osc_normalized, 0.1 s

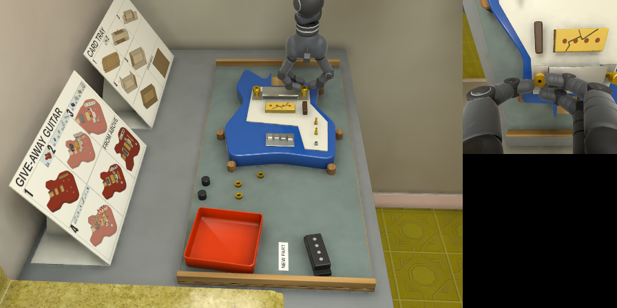R 751 -421 82, -1 0 -100, 98 20 -1, 11, tips 0 -20 159, 15 18 160, -15 9 159. Base. Camera 490 762 911, 29 -68 -67, -93 -35 -5

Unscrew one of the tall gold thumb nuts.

[0.008, 0.005, 0.002, 0.001, -0.001, 0.292, 1.00, 0.000, 0.008, -0.001, 0.000, 0.000, 0.000, 0.000, 0.000, 0.000, 0.000, 0.000, 0.000]
